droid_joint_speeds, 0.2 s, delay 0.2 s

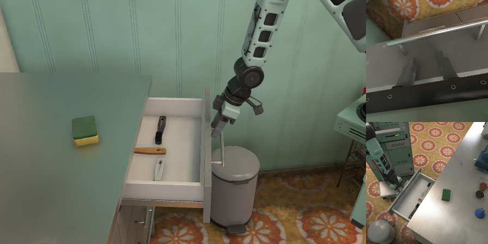R joints -20 39 3 131 -32 -13 10, 620 85 80, 27 28 -92, -71 71 0, 42. Torso joints 686. Camera 4 764 758, 61 -54 -58, -67 -75 -1

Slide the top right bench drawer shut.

[-0.14, 0.35, -0.11, -0.28, 0.17, -0.77, -0.04, 0.62, 0.008]
